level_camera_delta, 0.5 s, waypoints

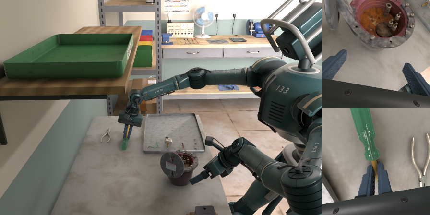R -174 687 1255, -24 97 -4, -97 -24 1, 8. L 144 632 879, -52 73 44, 63 -2 77, 110. Base. Camera 703, 0 39 92, 100 1 0

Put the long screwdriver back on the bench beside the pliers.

R500501500500500500492 L491519510517501520500
